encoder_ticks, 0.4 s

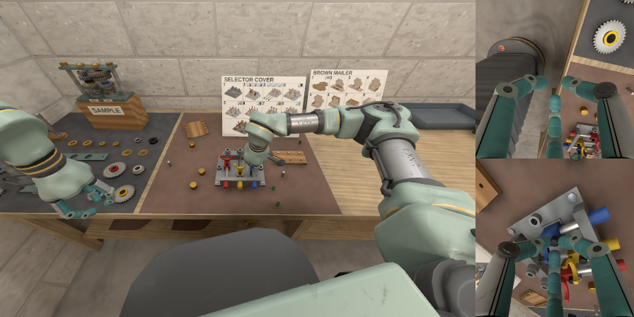R joints 89 38 -96 116 -141 102 121, 498 -170 896, 25 -6 -97, -26 96 -13, 14, tips 0 -16 147, 13 7 146, -12 7 146. L joints 105 64 -95 127 -117 113 55, 380 300 991, 0 0 -100, 87 50 0, 23, tips 0 20 147, 17 -10 146, -17 -10 146. Torso joints 341. Base. Head -12 46. Camera 104 -16 1376, 67 -15 -72, -21 -98 0
3058,2484,956,3364,445,3210,3428,14,0,-16,147,13,7,146,-12,7,146,3239,2778,969,3489,715,3336,2678,23,0,20,147,17,-10,146,-17,-10,146,341,0,0,2048,1908,2574

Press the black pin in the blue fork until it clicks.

3029,2473,1054,3265,524,3304,3638,0,0,-8,147,6,3,147,-6,3,147,3239,2778,969,3488,715,3336,2677,23,0,20,147,17,-10,147,-18,-10,146,341,0,0,2048,1908,2574
